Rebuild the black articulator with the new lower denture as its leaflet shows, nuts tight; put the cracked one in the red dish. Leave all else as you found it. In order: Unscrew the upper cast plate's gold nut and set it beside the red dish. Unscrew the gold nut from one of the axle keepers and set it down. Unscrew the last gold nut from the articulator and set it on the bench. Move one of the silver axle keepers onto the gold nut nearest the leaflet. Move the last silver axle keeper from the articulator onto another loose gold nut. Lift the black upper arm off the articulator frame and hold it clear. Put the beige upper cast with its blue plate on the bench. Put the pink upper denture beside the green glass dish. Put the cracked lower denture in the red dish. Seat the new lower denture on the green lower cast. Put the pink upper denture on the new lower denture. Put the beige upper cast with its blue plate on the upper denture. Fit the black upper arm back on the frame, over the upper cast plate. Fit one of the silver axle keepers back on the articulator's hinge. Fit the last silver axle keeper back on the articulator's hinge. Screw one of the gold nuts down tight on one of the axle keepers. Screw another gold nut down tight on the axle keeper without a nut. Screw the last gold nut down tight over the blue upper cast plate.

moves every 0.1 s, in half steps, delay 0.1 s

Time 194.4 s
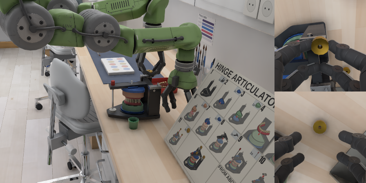C524 R540621484500600500574500433053t519466646i518535647m482534647r482466646e474546446 L515600518500600500599500489018t518516646i518482647m482495642r482506642e438546516

L481500508500620500500
L483500512500620500500e490498503
L485500514500620500500e492506503
L488500515500620500500e494508505
L492500517500620500500e498504504
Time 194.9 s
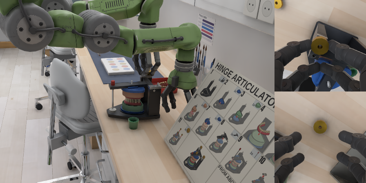C524 R540621484500600500574500433053t519466646i518535647m482534647r482466646e474546446 L511601521500600500539500408018t518516646i518482647m482495642r482506642e435545517

Re504494502 L496500517500612500500e500504504
L497500512500574500500e502500504
Le502500502
hold
hold
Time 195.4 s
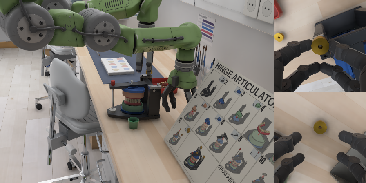C524 R540621484500600500574500433053t519466646i518535647m482534647r482466646e474546446 L511601523500600500486500401018t519517646i518482647m482495642r482506642e434546517

R498522500t500503500i500497500m500497500r500503500 Lt500489496i500517494m500507497r500494497
R498546500t500508500i500491500m500492500r500508500 Lt500496499i500506498m500502499r500498499
R498556500t500501500i500497500m500498500r500502500 Lt500501500i500499500m500499500r500501500
R500546500t500506499i500490498m500491498r500509498 L500500498500492500500t500501500r500501500
R498528498t500504500i500496500m500496500r500503500 L499500492500454500500t500501500i500498500m500498500r500502500
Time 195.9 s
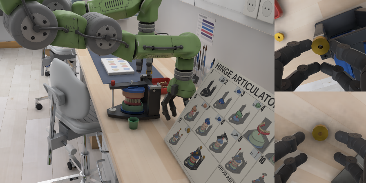C524 R540631484499600500574500433042t519470646i518528647m482528646r482471646e476549447 L511601523500600500488500401022t518519647i518481647m482493643r482508643e434546517

Ri500495500m500495500r500504500 L498500486502410500500t500502500i500498500m500498500r500502500
Rt500500501i500499500m500500501r500499501 L502498482502384500500t500505499i500494500m500492501r500508501
Rt500506499i500491498m500491498r500509499 L504498481500380500500t500505499m500488502r500511502
Rt500502500i500499500m500499500r500501500 L508498485500380500500i500498500m500488503r500511503
Rt500504499i500496499m500495499r500504499 L511498489500380500500t500500501m500491503r500508503
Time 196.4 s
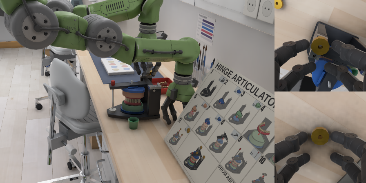C524 R540632484500600500574500433027t519478646i518520646m482520646r482478646e476549446 L512601520500600500573500431033t518525646i518476647m482482645r482518644e436551516

Rt500499501i500503501m500503501r500498501 L515498490500378500500t500499500r500505502
L517498494500378500500t500499500m500497501
L516498498500380500500
L516498502502380500500r500501500
L515498506502380500500
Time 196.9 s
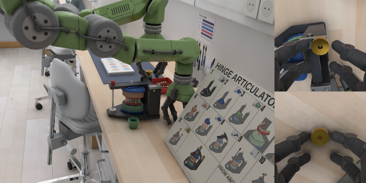C524 R540632484500600500574500433030t519477647i518523646m482523646r482477647e475549446 L517601519499600500595501532031t518524647i518476647m482477647r482523646e442555516

L513498509500380498500
L510498513500380498500
L508498515500380500500
L504498516500380500500
L500498516500380500500
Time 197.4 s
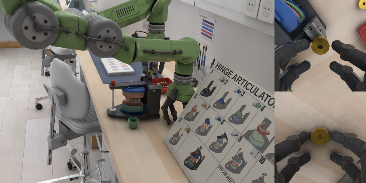C524 R540632484500600500574500433030t519477647i518523646m482523646r482476647e475549446 L520600522500600500518500598031t518524647i518476647m482477647r482523646e445559518

L496498517500380500500
L492498517500380500500
L488500515500380500500e501510506
L485498514500380500500
L483498510500380500500
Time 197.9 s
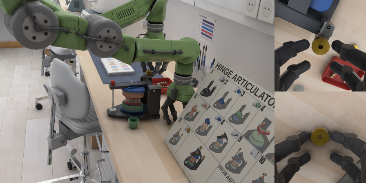C524 R540632484500600500574500433030t519477647i518523646m482523646r482476647e475549446 L518600526500600500422500563031t518524647i518476647m482477647r482523646e445562519

L483498506500388500500
L488498503500426500500
hold
hold
hold
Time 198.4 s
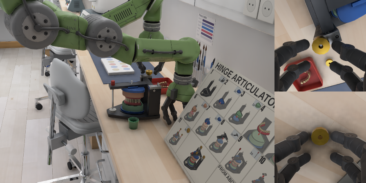C524 R540632484500600500574500433030t519477647i518523646m482523646r482476647e476549446 L516600527501600500401501514031t518524647i518476647m482477647r482523646e444565519

hold
hold
R498496500
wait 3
Lt500495500i500506500m500505500r500496500
hold
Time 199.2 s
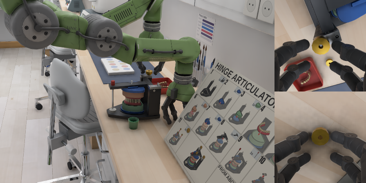C524 R540632484500600500574500433030t519477647i518523646m482523646r482476647e476549447 L516600527500600500401501514029t518523647i518477647m482478647r482523646e444565519

Lt500495500i500506500m500505500r500496500
Lt500495500i500506500m500505500r500496500
Lt500501500i500501500m500505500r500496500
Lt500501500r500496500
Lt500495499i500507498m500504499r500497499
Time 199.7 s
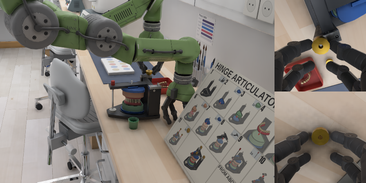C524 R540632484500600500574500433030t519477647i518523646m482523646r482476647e476549447 L516600527501600500401501514023t518520647i518481647m482485647r482516646e444565519

Lt500489496i500515494m500510495r500490496
Lt500484494i500522491m500517492r500484493
Li500522491m500515493r500485494
L500498498500524500500t500485494i500522491
L507498495500570500500
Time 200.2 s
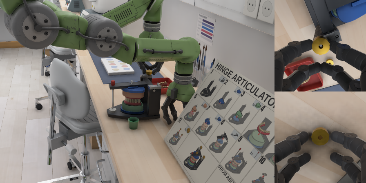C524 R540632484500600500574500433030t519477647i518523646m482523646r482476647e476549447 L516600527500600500402500520019t519518647i518483647m482495642r482507643e444564519

L511498491500606500500
L511498489500620500500
L508498485500620500500
L506498483500620500500
L502498482500622500500
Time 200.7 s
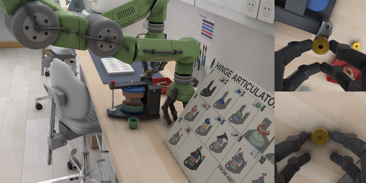C524 R540632484500600500574500433030t519477647i518523646m482523646r482476647e475549446 L519601524500600500464500593019t519517646i518483647m482495642r482507643e446560518

L498498482500620498500
L494498483500620498500
L492498483500620500500
L488498485500620500500
L485498488500620500500
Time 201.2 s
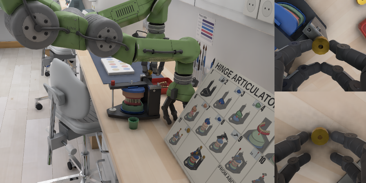C524 R540632484500600500574500433030t519477647i518523646m482523646r482476647e476549447 L519601520500600500565500576019t519517646i518483647m482495642r482507643e444557517

L483498492500620500500
L481500494500620500500
L480500498500620500500
L480498502500620500500
L481498506500620500500
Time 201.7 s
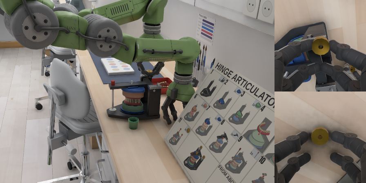C524 R540632484500600500574500433030t519477647i518523646m482523646r482476647e476549447 L514601519500600500598500480018t518517647i518483647m482495642r482507643e439553516

L483500508500620500500
L485500512500620500500
L488498515498622500500
L490498517498622500500
L494500517500620500500
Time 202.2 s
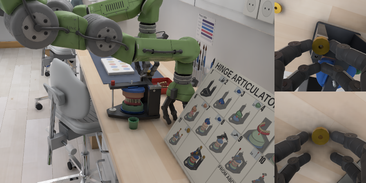C524 R540632484500600500574500433030t519477647i518523646m482523646r482476647e476549447 L511601522500600500529500404018t518518647i518483647m482495642r482507643e435549517

L498500514500594500500
L499498506500550500500
Le498478500
Re502502502 Le498480500
hold
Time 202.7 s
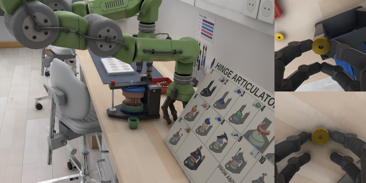C524 R540632485500600500574500433030t519477647i518523646m482523646r482476647e476549447 L511601524500600500486500401018t518518647i518483647m482495642r482507643e434545517

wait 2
Lt500492497i500512496m500504498r500496498
Lt500499500i500501500m500501500r500499500
Lt500501500i500499500m500499500r500501500
L498500498500492500500t500502500i500499500m500498500r500502500
L497500492500452500500t500502500i500498500m500498500r500502500
L498500486500410500500t500502500i500498500m500497500r500503500
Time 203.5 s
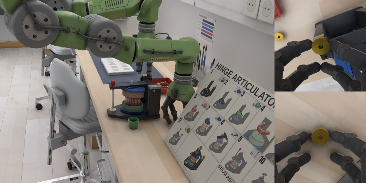C524 R540632484500600500574500433030t519477647i518523646m482523646r482476647e476549447 L511601523500600500491500400023t518520647i518481647m482493643r482509643e434545517

L502498482500386500500t500505500i500495500m500489502r500510502
L506498481500380500500i500496499m500487502r500511502
L508498485502378500500m500488503r500510503
L511500487502378500500t500499499
L513498490500380500500m500496502r500504501
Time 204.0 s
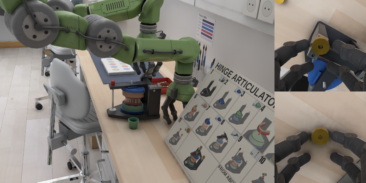C524 R540632484500600500574500433030t519477647i518523646m482523646r482476647e475549446 L513601519500600500580500441033t519525647i518477647m482480645r482520646e437550516

L515498494500380500500t500499500
L516498498500380500500m500498500
L516500502500378498500m500499500
L515500506500378498500
L513498509500380500500
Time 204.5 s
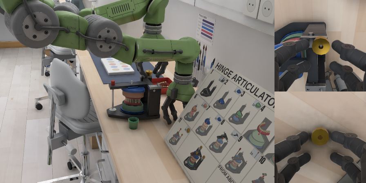C524 R540632484500600500574500433030t519477647i518523646m482523646r482476647e475549446 L517601519500600500590500543032t518524647i518476646m482477647r482523646e442554516

L509498511500380500500
L508498515502380500500
L504498518500380500500
L500498518500380500500
L496500519500378500500
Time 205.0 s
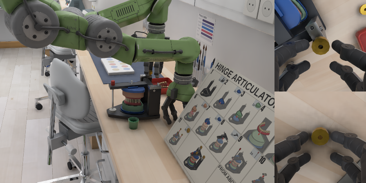C524 R540632484500600500574500433030t519477647i518523646m482523646r482476647e475549446 L520601523500600500506500600032t518524647i518476646m482477647r482523646e445558518

L492498517500378500500
L488498515500380500500
L485498512500380500500
L483500508500380500500
L483498506500388500500
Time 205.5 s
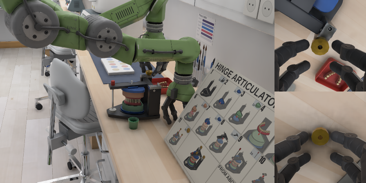C524 R540632484500600500574500433030t519477647i518523646m482523646r482476647e475549446 L518601527500600500415500553032t518524647i518476646m482477647r482523646e444563519

L488498503500426500500
L494498501
Le498474500
Le498474500
hold
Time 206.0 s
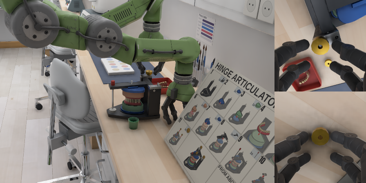C524 R540632484500600500574500433030t519477647i518523646m482523646r482476647e475549446 L516601527500600500401500512032t518524647i518476646m482477647r482523646e443564519

hold
Lt500497500i500502500m500503500r500498500
Lt500495500i500508500m500505500r500495500
Lt500495500i500505500m500505500
Lt500495500i500505500m500505500r500495500
Lt500495500i500500499m500505500r500495500
Lt500499500i500501500m500502500r500498500
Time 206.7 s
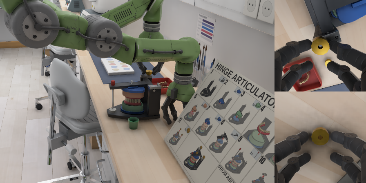C524 R540632484500600500574500433030t519477647i518523646m482523646r482476647e475549446 L516601527500600500401500513022t519518647i518481647m482482647r482518646e443564519

Lt500494497i500509497m500507497r500494497
Lt500490495i500517494m500513494r500487494
L500498500500506500500t500486494i500522491m500517492r500483492
L506498497500546500500i500520492r500488495
L511498495500592500500t500486495i500520492m500508497r500492497
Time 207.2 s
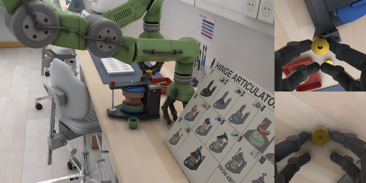C524 R540632484500600500574500433030t519477647i518523646m482523646r482476647e475549446 L516601527500600500401500517019t519517646i518482646m482494642r482506642e444564519

L513498490500616500500
L511498489500620500500
L508498485500622500500
L506498483500622498500
L502498482500622498500
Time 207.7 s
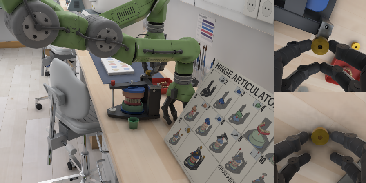C524 R540632484500600500574500433030t519477647i518523646m482523646r482476647e475549446 L519601525499600500464500593019t519517646i518482646m482494642r482506642e445559518

L498498482500620500500
L494498483500620500500
L490498483500620500500
L486498485500620500500
R498498500 L483498488500622500500
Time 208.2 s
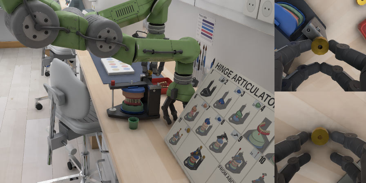C524 R540632484500600500574500433030t519477647i518523646m482523646r482476647e475549446 L519601520500600500564500577019t519517646i518482646m482494642r482506642e443556517

L481498492500622500500
L481498494500620500500
L480498498500620500500
L480498502498622500500
L481498506500620500500
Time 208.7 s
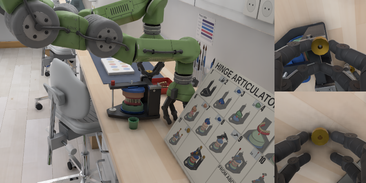C524 R540632484500600500574500433030t519477647i518523646m482523646r482476647e476549447 L515601519500600500598500480019t519517647i518482646m482494642r482506642e438553516

L483498510500622500500
L485498514500622500500
L488498515500622500500
L492498517500620500500
L496500517500612500500
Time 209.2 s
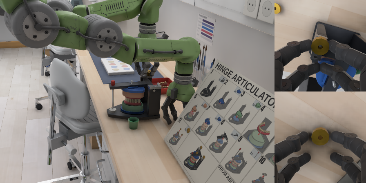C524 R540632484500600500574500433030t519477647i518523646m482523646r482476647e476549447 L511601522500600500528500404019t519517647i518482646m482494642r482506642e434548517

L497498510500574500500
L498498504
hold
hold
Lt500489496i500515495m500506498r500494498
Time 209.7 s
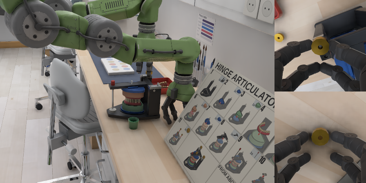C524 R540632485500600500574500433030t519477647i518523646m482523646r482476647e476549447 L511601523500600500486500401019t519517647i518482646m482494643r482506643e434547517

Lt500496498i500505498m500502499r500498499
Lt500501500i500499500m500499500r500501500
L498498498500492500500t500501500i500499500m500499500r500501500
Re502502502 L497498492500454500500t500502500i500498500m500498500r500502500e500486498
L498500486500410500500t500502500i500498500m500498500r500502500e502492496
L502500484500386500500t500505500i500495500m500492501r500508501
L504500483502382500500t500505499i500495500m500488502r500511502
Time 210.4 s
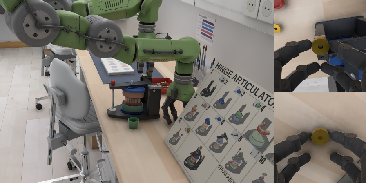C524 R540632485500600500574500433030t519477647i518523646m482523646r482476647e475550446 L511601522500600500527500404026t519521647i518479647m482491643r482509643e435546517

L508496485502380500500t500503500i500497500m500488503r500511503
L511498487500380500500t499500500i500500499r500508502
L513498490500380500500t500499500i500501500m500495502r500505502
L513500494500382500500r500503501
L516498496500380498500
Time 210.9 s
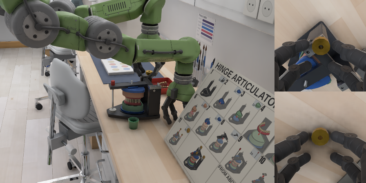C524 R540632485500600500574500433030t519477647i518523646m482523646r482476647e475550446 L514601519500600500597500477032t518524647i518476646m482478646r482522646e439551516

L516498500500380500500m500499500
L515498504500382500500
L513498511500382500500m500499500
L510498513502380500500
L508498515500380500500
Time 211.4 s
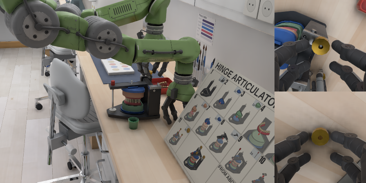C524 R540632485500600500574500433030t519477647i518523646m482523646r482476647e475550446 L519601520500600500568500573031t519524646i518476647m482477647r482523646e443555517

L504498516500380500500
L502498516500382500500
L498498516502382500500
L494498517502380500500
L488500515500380500500
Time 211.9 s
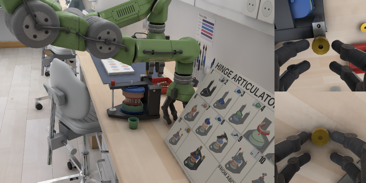C524 R540632485500600500574500433030t519477647i518523646m482523646r482476647e475550446 L519601524500600500469500595031t519524646i518476647m482477647r482523646e445559518

L487498514500382500500
L485498512500382500500
Re504500502 L483498508500382500500e490504503
Re504492504 L480498504500382500500
L478498499500380500500
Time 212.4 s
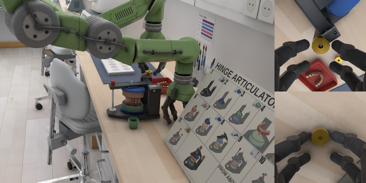C524 R540632485500600500574500433030t519477647i518523646m482523646r482476647e476550447 L516601527500600500402500519031t519524646i518476647m482477647r482523646e443562519

L479498494502380500500
L483498494500388500500
L489498495500428500500
hold
hold
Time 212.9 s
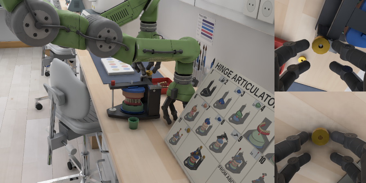C524 R540632485500600500574500433030t519477647i518523646m482523646r482476647e476549447 L513601527500600500421500439031t519524646i518476647m482477647r482523646e441566519

L498500498500500500500
hold
hold
Lt500498500i500503500m500503500r500498500
Lt500492500i500505500m500505500r500496500
Lt500496500i500505500m500505500r500495500
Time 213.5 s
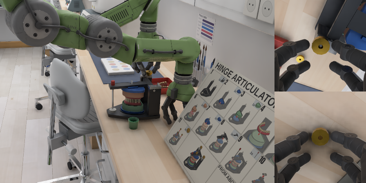C524 R540632485500600500574500433030t519477647i518523646m482523646r482476647e476549447 L513601526500600500421500438029t519522646i518478647m482478647r482522646e441566519

Lt500495500i500505500m500505500r500495500
Lt500501500i500505500m500505500r500495500
Lt500499500i500501500m500501500r500499500
L498498500t500494498i500508497m500507497r500494498
Lt500488496i500515494m500514494r500487495
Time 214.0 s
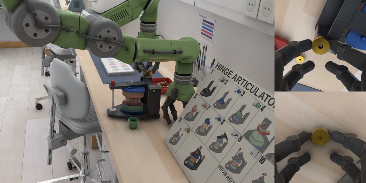C524 R540632485500600500574500433030t519477647i518523646m482523646r482476647e476549447 L513601526500600500421500438022t519519647i518482647m482484647r482516646e441566519

L498498500500508500500t500485494i500520491m500518492r500483492
L504498504500548500500i500519492m500512494
L511498505500590500500t500485494i500521491m500509496r500491496
L515496504500612500500i500521492
L514496500500618500500
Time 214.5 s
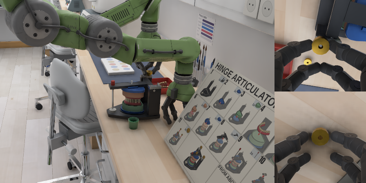C524 R540632485500600500574500433030t519477647i518523646m482523646r482476647e476549447 L514601527500600500403500476019t519517646i518483646m482495642r482506642e442563519

L516498496500618500500
L515498494500618498500
L513498490500618498500
L511498487500618500500
L506498485500618500500
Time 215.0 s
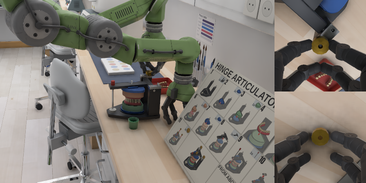C524 R540632485500600500574500433030t519477647i518523646m482523646r482476647e476549447 L519601526500600500431500572019t519517646i518483647m482495642r482506643e445559519

L504498483500618500500
L500498482500620500500
L496498482500620500500
L492498483500618500500
L488498483500618500500
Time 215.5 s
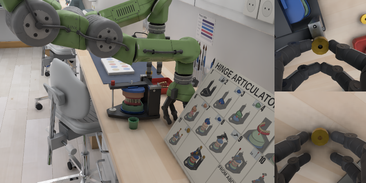C524 R540632484500600500574500433030t519477647i518523646m482523646r482476647e476549447 L520601522500600500529500596019t519517646i518482647m482495642r482506643e444555517

L486498485500618500500
L483498488498620500500
L481498492500618500500
L479498496500618500500
L480498498500618500500
